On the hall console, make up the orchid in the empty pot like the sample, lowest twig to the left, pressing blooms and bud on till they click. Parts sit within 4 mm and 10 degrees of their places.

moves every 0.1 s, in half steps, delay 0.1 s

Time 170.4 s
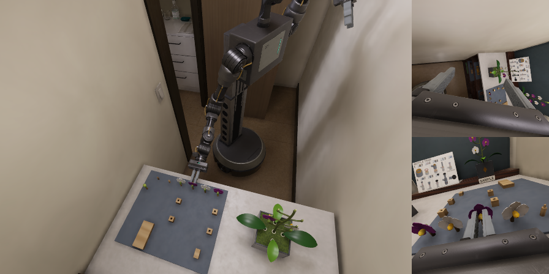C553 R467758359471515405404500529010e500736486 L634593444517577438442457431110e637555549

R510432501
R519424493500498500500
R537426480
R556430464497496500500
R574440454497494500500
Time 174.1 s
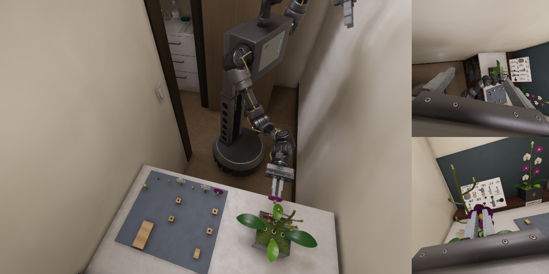C553 R562691311469507405405500531011e570715429 L634593444517577438442457431110e637555549

R575488455500506500500
R565492454500504500500
R553494453501504499500
R533496451
R517500454500502500500
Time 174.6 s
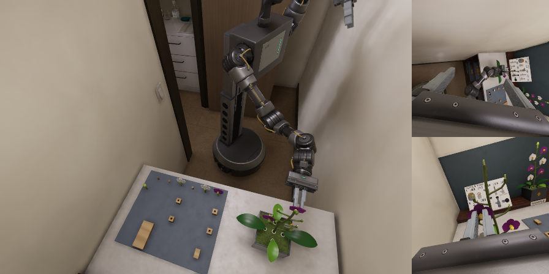C553 R577689299464507407407501536011e580699419 L634593444517577438442457431110e637555549

R502508462
R497512470
R495516482
R498518490
R500516497
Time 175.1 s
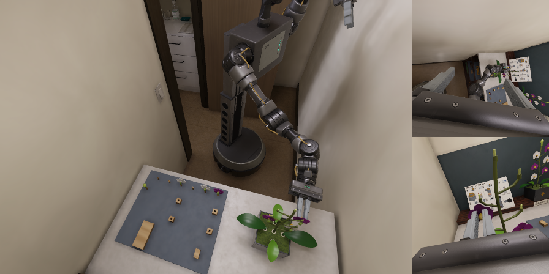C553 R577692292464507407407500536011e579693414 L634593444517577438442457431110e637555549

R500514500
R500510500
R500506500
hold
hold
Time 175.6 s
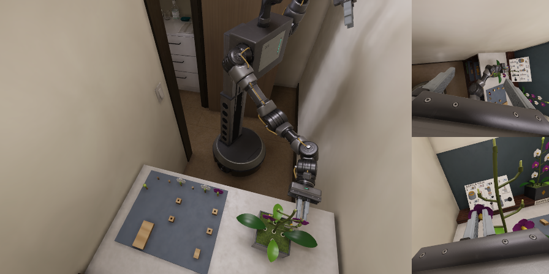C553 R577694292464507407407500536011e579693414 L634593444517577438442457431110e637555549

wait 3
R499502501
R497504500
R497506500
R499506499
R500508500
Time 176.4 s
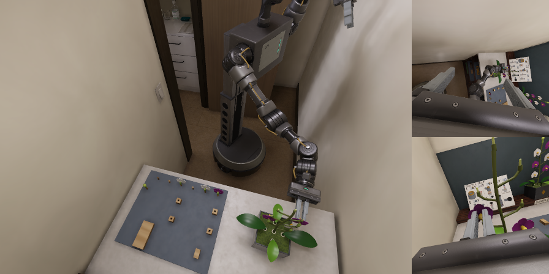C553 R577695292464507407407500536011e579694414 L634593444517577438442457431110e637555549

R500508500
R500508500
R500506500
hold
hold
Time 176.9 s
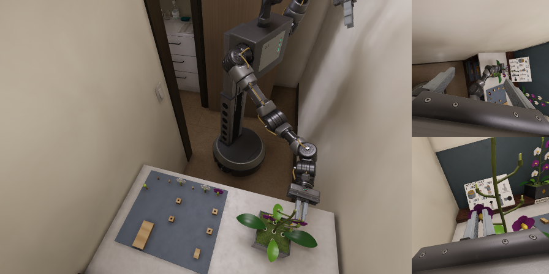C553 R577697292464507407407500536011e579694414 L634593444517577438442457431110e637555549

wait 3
R499502501
R501504501
R504506501501500501500
R506508500502500504500
R506510500503500503500
R506512500504500501500
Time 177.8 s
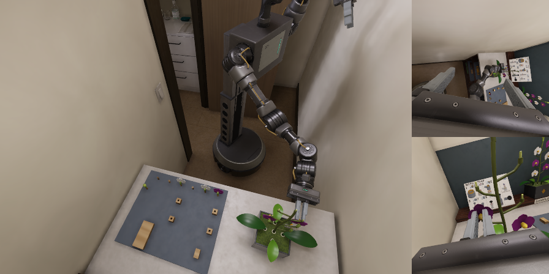C553 R578699292464507407407499536011e579693414 L634593444517577438442457431110e637555549

R504514498508500500500
R501520499510500498500
R499524499511502499500
R499530499513502498500
R500536497515502498500
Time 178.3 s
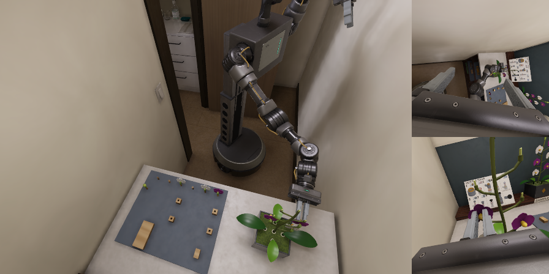C553 R579699292464510407407497536011e579691412 L634593445517577438442457431110e637554549

R499538499515500498500
R499540499
R496538499
R494528497510502498500
R494518497507502498500
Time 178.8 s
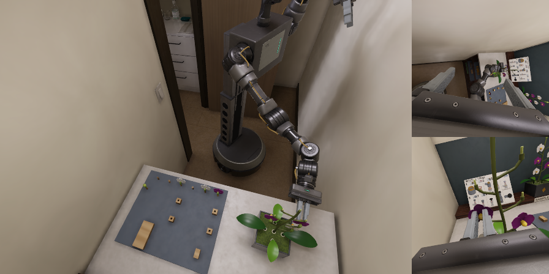C553 R579699292464511407407497536011e579691412 L634593446517577438442457431110e637555549

R494508497504502498500
R493498499501502499500
R494494500
R497492500500500500500
R499492501
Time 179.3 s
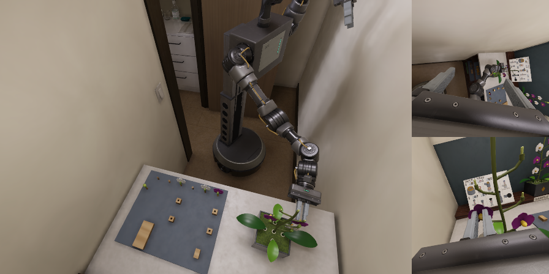C553 R578699292464512408407498536011e580692413 L634593444517577438442457431110e637555549

hold
hold
hold
hold
R499500501
